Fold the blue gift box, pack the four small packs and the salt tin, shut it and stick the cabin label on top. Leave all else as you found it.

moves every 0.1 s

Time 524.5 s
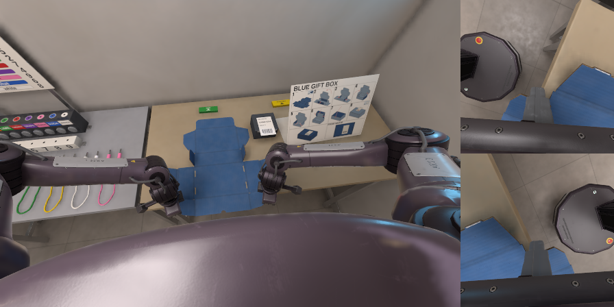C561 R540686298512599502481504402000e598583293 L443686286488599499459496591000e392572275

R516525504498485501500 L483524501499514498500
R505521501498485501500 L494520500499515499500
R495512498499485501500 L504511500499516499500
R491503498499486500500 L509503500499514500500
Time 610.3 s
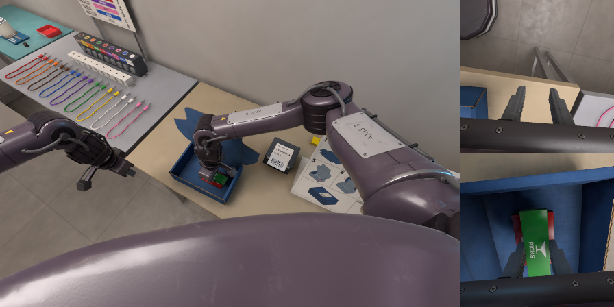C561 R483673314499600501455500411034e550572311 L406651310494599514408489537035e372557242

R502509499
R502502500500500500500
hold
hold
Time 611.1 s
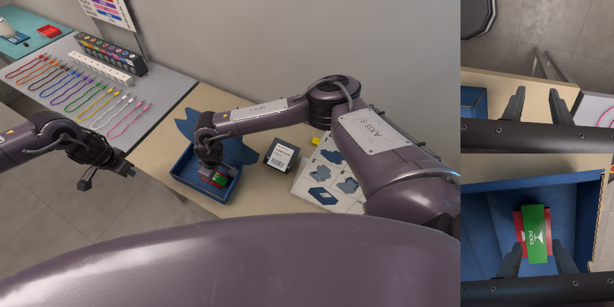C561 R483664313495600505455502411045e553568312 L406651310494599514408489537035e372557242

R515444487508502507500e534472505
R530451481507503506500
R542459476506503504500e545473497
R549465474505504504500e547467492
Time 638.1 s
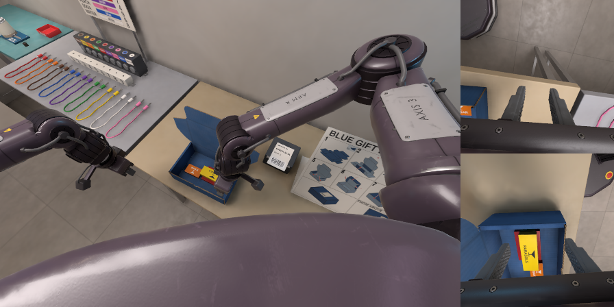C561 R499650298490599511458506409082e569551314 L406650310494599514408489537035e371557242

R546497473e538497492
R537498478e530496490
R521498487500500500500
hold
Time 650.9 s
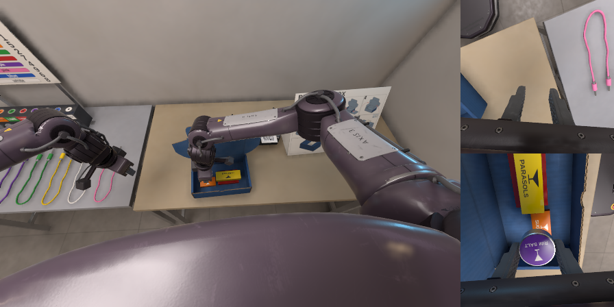C561 R474672316492599508511509401051e549575310 L406649310494599514408489537035e372556242

hold
hold
hold
hold
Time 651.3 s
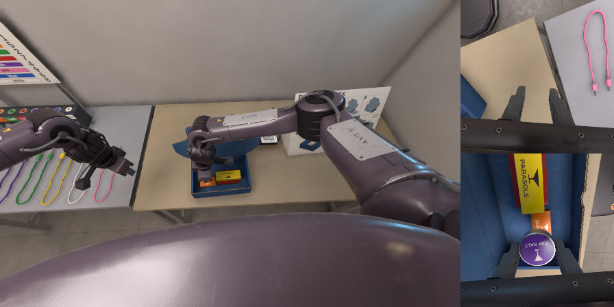C561 R474672316492599508511509401051e549575310 L406650310494599514408489537035e372556242

hold
hold
R503511499499500498500
R503524499497500497500
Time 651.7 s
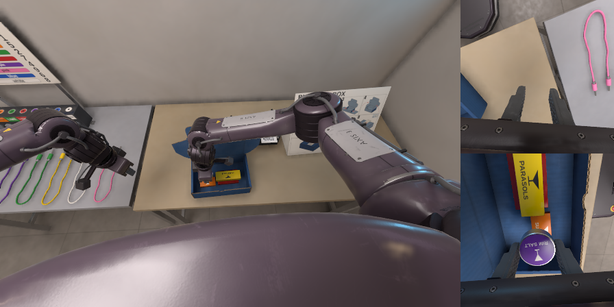C561 R475675316494600506511507401051e548576310 L406649310494599514408489537035e371556242

R502531498496500496500
R502532499496500496500
R502527498497500497500
R502519498498500498511
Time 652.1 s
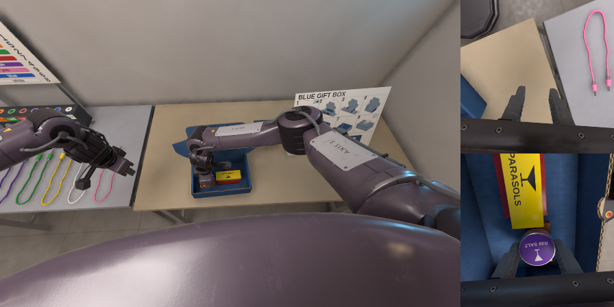C561 R475688316499600501511501401051e541583306 L406650310494599514408489537035e372556242

R502509499
hold
hold
R501499499
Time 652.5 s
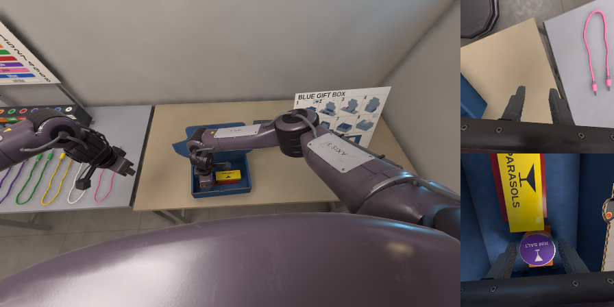C561 R475690316500600500511500401062e539584305 L406649310494599514408489537035e372556242

hold
hold
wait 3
R502499499
hold
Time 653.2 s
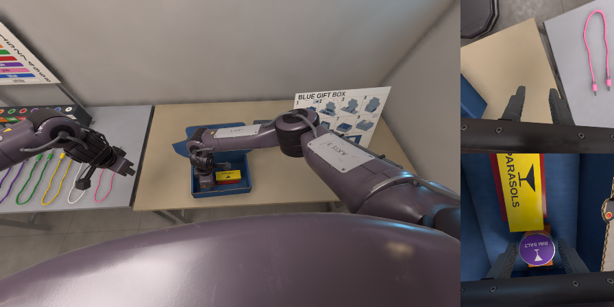C561 R475690316500600500511500401062e540584305 L406649310494599514408489537035e372556242

hold
hold
R501479500502500502500e508487508 L517492510504511498497
R501459500505500505470 L533485522508522496500
R506446499507500507500 L543479529510528495500
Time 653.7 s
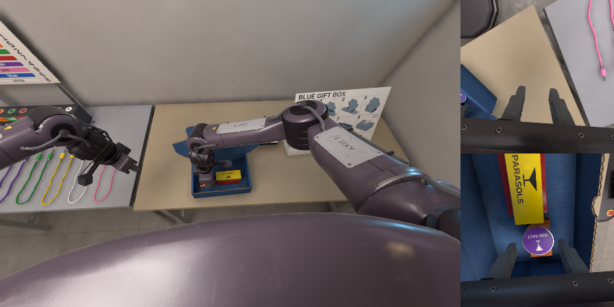C561 R475681316496600504511504401062e545579308 L413647315500598520415489551033e373556244

R513442496506500508500 L548477531511531494500
R524443493505499510500 L550477531512533494500
R534448489504499510500 L547479530512533493500
R539451487503499510500e564478493 L540485524510532493500
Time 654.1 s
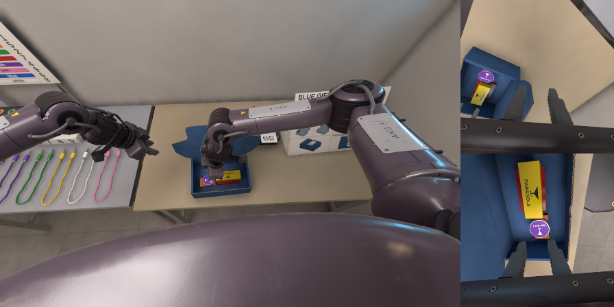C561 R484657313482598512511514402032e568569311 L433637329522593531448484584032e374557250

R540452488502499510500e566475486 L533492518506530493500
R541453493502499511500 L525505510494525493500
R543457502503499511500 L518514504483518494500e525501547
R544470521504499508500 L511510501486509497500
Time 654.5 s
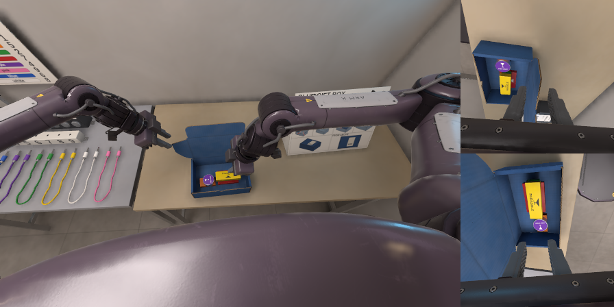C561 R499639311468594516510519402032e598559301 L443638335540590517479491597032e380557263

R543482538504498506500
R539491548503498505500 L499500497499500500500
R534496551503498504500
R532502551501498504500
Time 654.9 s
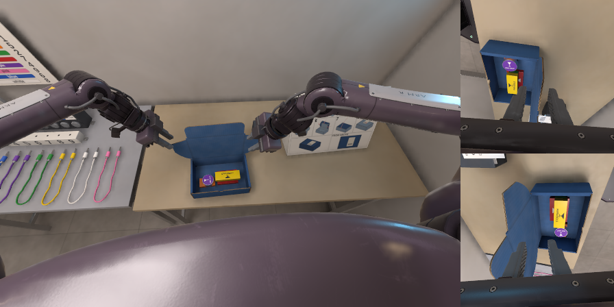C561 R518632332459589520510526404032e613556287 L444639335542591507484500599032e381557266

R531508547497499503500
R523517532485499500500e483500520
R514521513475500498500e469501535
R505513503482500498500e476501524
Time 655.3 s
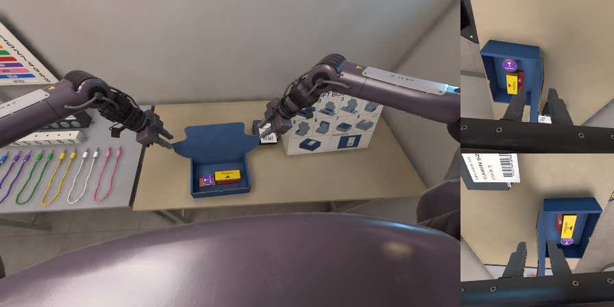C561 R528638346457590500512506401032e608556293 L444640335542591507483500599032e381557266

R500504498494500499500
L500498497
hold
hold
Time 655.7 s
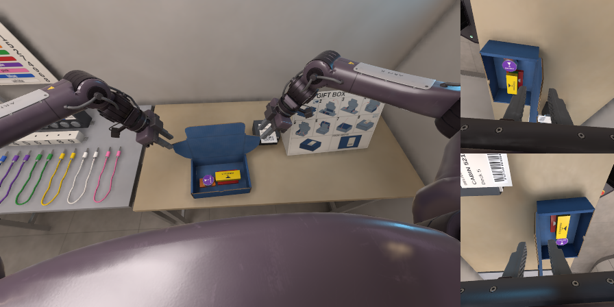C561 R529639345458591495512500401032e606556294 L445639335542591507483500599032e381557265

hold
R499501501 L500501501
R499500501
hold
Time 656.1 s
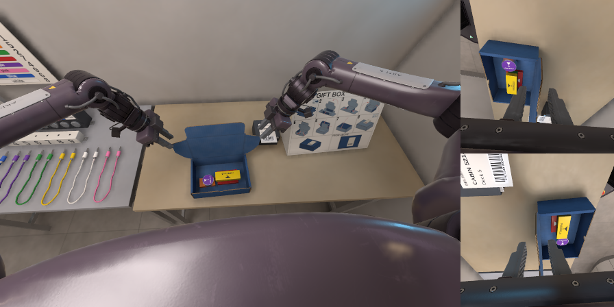C561 R529640346458591495512500401032e606556294 L444640335542591507483500599032e381557266

R500499498
hold
hold
R494512497500501500500 L505512500500502500500
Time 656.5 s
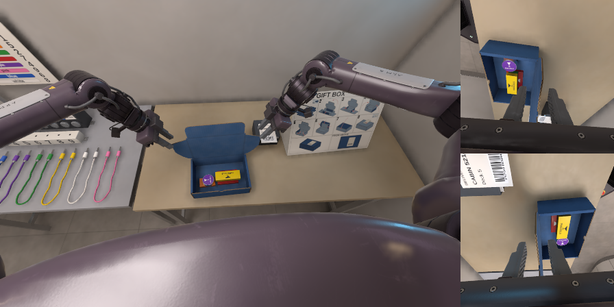C561 R529639346458591495512500401032e606556295 L444639335542591507483500599032e381557266

R488523495 L509523502500503500500
R488524495 L509524502
R492517498500501500468 L507517501500501500468
R496508498 L504508498
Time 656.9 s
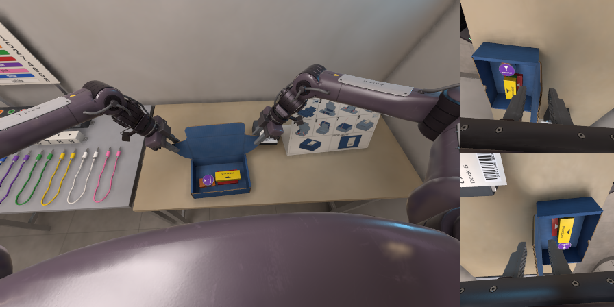C561 R524648344458591495511500401032e603561296 L448648336542591505486500599032e385561269

hold
L500499498
hold
hold
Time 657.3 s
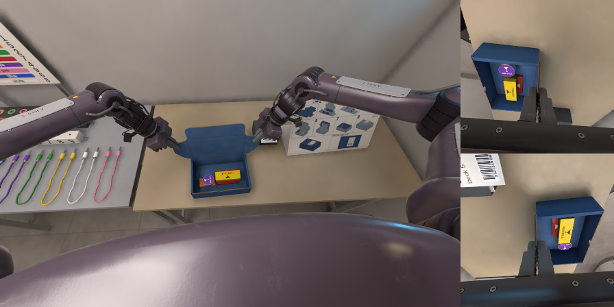C561 R524649345458591496510500400003e603561297 L448649336542591506487500599003e385562270

R500500499500501500500 L500499498500498500500
R500499495500511500500 L501499495500488500500
R500499490500524500500 L503499491501476501500
R498500485500537500500 L506500486501464501500
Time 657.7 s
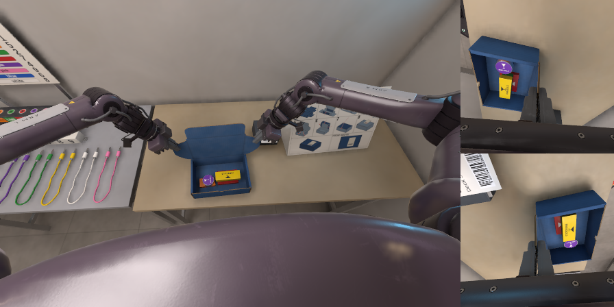C561 R524649342458591503492500400002e606562292 L449649334540591513469500595003e382563264

R495499482500546500500e513506485 L509500484500455500500e490507482
R491499482500550500500e502507495 L512499485500450500500e498507494
R488500486499551500500e490511508 L514500488500449500500e507511507
R486501490499549501500 L515501493500452499500e516515519
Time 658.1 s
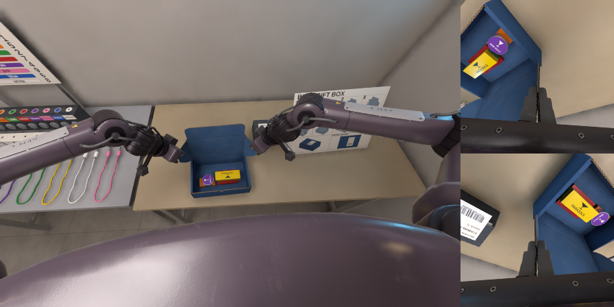C561 R521649337472591531427500432002e609566291 L453649329520591537413499550003e380567262

R486501493500544500526e468527520 L515500496500457499526e524523526
R491499496500527500500e476525512 L510499498500473500500e520521519
R497499497500509501500 L504499498501490500500
hold
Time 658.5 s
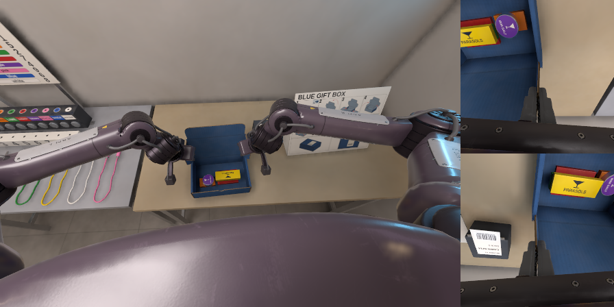C561 R517649334487591540405500468002e600574294 L457649327503591542400499509006e387574267

R500499497500500500500
hold
R498500499 L502500499
R490502494 L511502496
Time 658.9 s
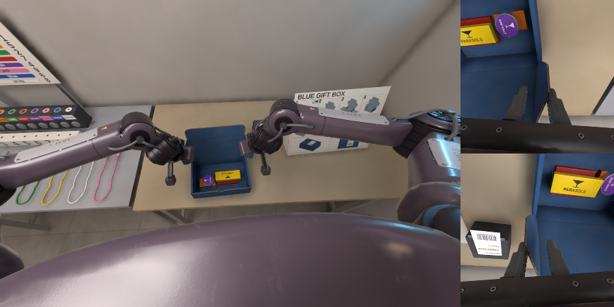C561 R517649334487591540405500469028e600574295 L457649327503590543400499509029e387574268

R481503489 L521503493
R479503491 L523503496
R481502497 L519502502
R488501500 L512501503
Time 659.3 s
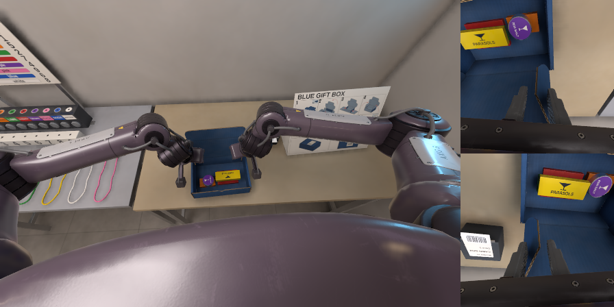C561 R509650332487591540405500469029e592577299 L465650327503590543400499509029e393577273

R496499499500498500500 L504499500499501499500
R509493497500491500500 L492494495499509499500
R520486495500481501518 L481486492500519500518
R523479498500471501500 L478479493501529500500
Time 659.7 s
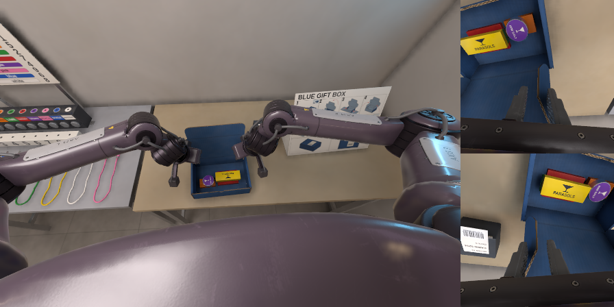C561 R513648331482591538410500456028e600574294 L462648325509591541403499523029e387574267

R521477502500464500500 L480477498500536499500e471474470
R517483510500460501500 L481483506500540499500
R514492517500459502500 L482492514501541498500
R513499523501459504500e505489498 L483499519502541497500
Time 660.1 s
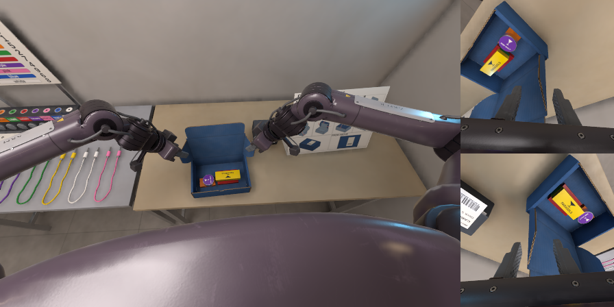C561 R520641336463590521449499414047e611566288 L453641328532590530431500572047e378565259

R512503524502459505500 L483503521502541496500
R512506521502462504500 L485506518502539496500
R510509516501466504500 L487509513502534496500
R505515508501479502500 L493515506502521498500
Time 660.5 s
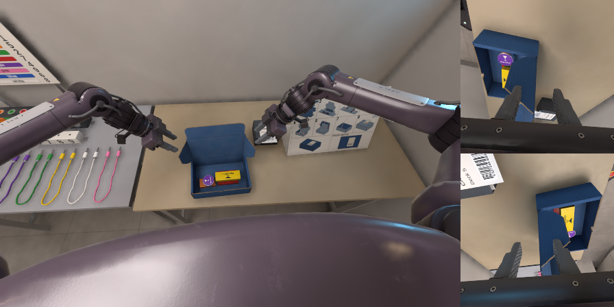C561 R525643344451587500498499400047e607564292 L447643335547587511476501597047e382564264

R500520499501492501500 L499520500
R499514495 L501514496500501500500
R500504497
hold
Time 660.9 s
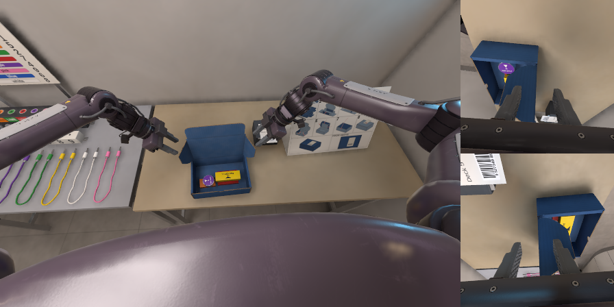C561 R525650345450586494512500401047e605566293 L446650336550587505489500599047e383566266

R501500499
R500501499 L501501499
R496506494 L505506494501500499500e500500500
R491511488499500502500 L510511489501500498500
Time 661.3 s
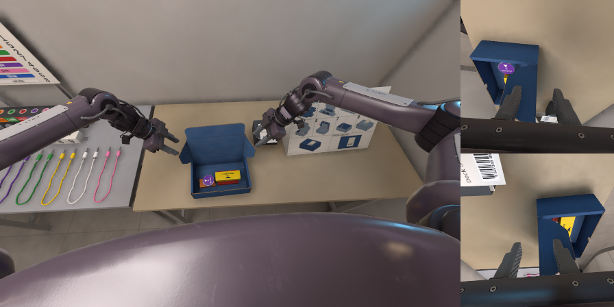C561 R525651344450587494511500401047e605567293 L447651335550586506488500599047e383566266

R489508486499500506500 L512508489501499494500
R488503489499500511500 L513503492501499489500
R486501492499500514500 L516501494502500485500
R483500493498500516500 L519501497502500484500
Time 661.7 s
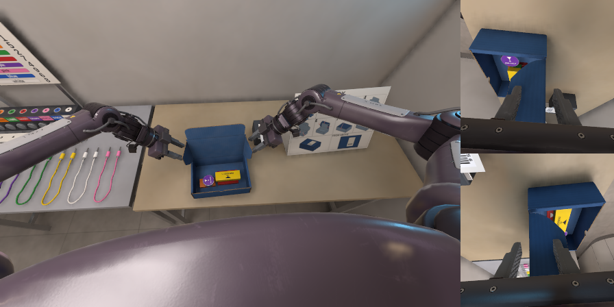C561 R519654340438578492512500401047e607571290 L453653332562578508488500599047e382570262

R481500495498500516500 L519501499502500484500
R481500497499500516460 L519500501502500484460
R482500496499500515460 L518500501502500485460
R484500496499500514460 L517500501502500487460
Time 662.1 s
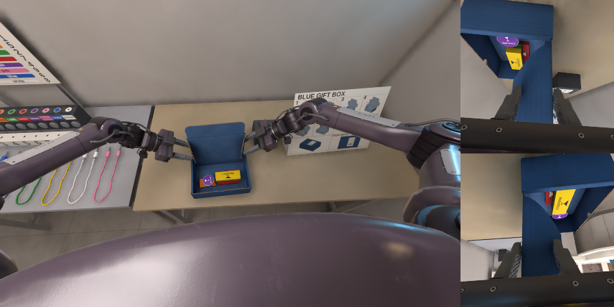C561 R511654339422561490512499401047e606576288 L461654333579561510488500599047e383576261

R489500498499500509500 L511500500501500491500
R495500500500500503463 L504499501
R498500502 L500499503500500499490
R499500503 L500500504500500500477
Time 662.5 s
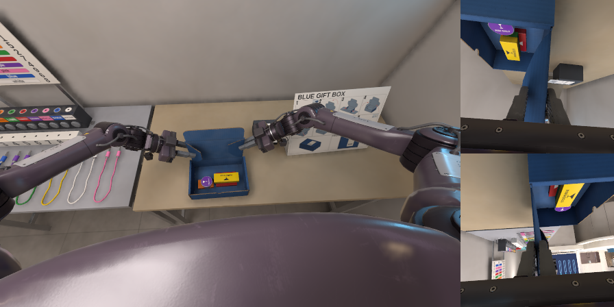C561 R509654339417555490512500401006e605579288 L464654334584554510488500599027e385578261

R499500504 L499500505
R499500504 L499499505
R499500503 L500499503
R500500501500500500500
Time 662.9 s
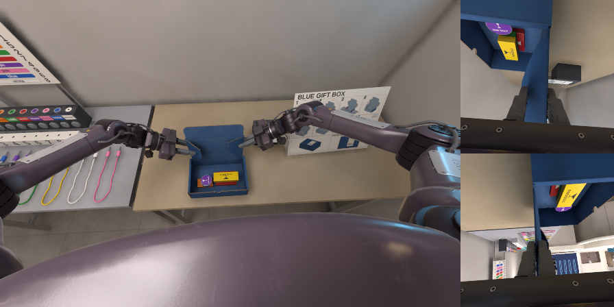C561 R508654341417555490512500401005e603579290 L464654336583554510488500599027e386578263

L501500499
R500500500
hold
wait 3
R500500500500502500525
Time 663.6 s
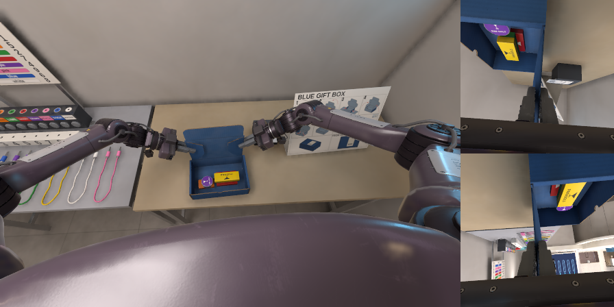C561 R508654341417555489513499401005e603579290 L464654336584554509489500599007e386578264

hold
hold
hold
hold
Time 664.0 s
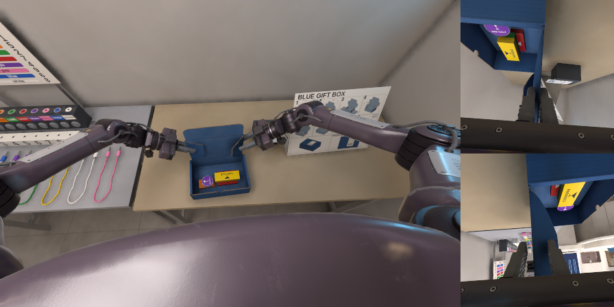C561 R508654341417555490512499401030e603579290 L464654336583554510489500599006e386578263

hold
R503496499
R511491500
R519486499501500500500
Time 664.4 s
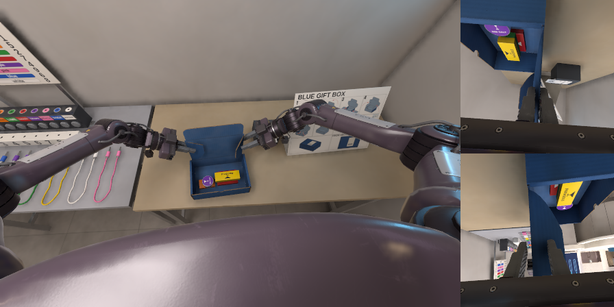C561 R512652342417555490512500401030e605578289 L464654336583554510488500599006e386578263

R523483494501500499500
R522483488503502496500e520483486 L501500496502500501500
R517485482507505491500 L501500493506500501500
R513487476509507487470 L502501488513500502500
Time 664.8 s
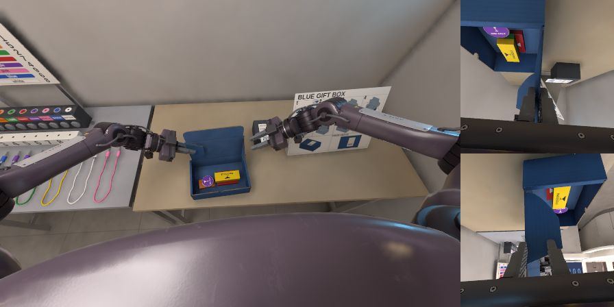C561 R520645336423563499507506400030e614571281 L464654334583554513488493599006e384578261

R511488472509507486500 L502503483520500502500
R511488471509507487500 L502506479525500503500
R511488471509507487500 L502508478528499503500
R511488472509507487500 L501511479528499503500
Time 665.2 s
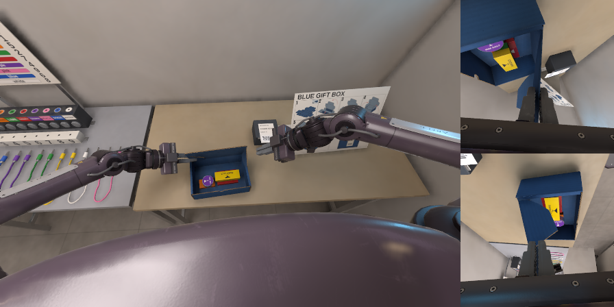C561 R525641326436575514499518402003e623563270 L465656328581550531489461591006e378579248

R512488472509506487500 L501513480527500503500
R511488474508506488500 L500513483524500503500e499507487
R509489478507505489500 L500511488519500503500
R498493483505504492500 L499508492512500502500
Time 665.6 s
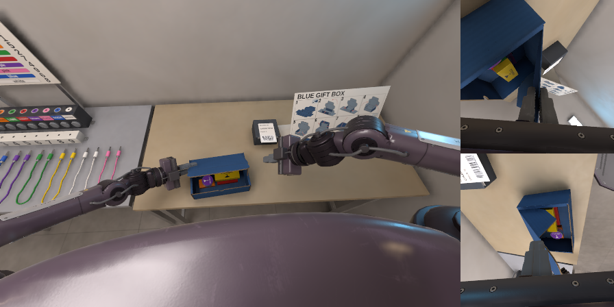C561 R529635314454583531495532405000e627557262 L466661321579538549491429570006e377582242

R477498489 L499505496
R457502492
R445503493e467532555
R440503492e456532559 L499501499500500500500
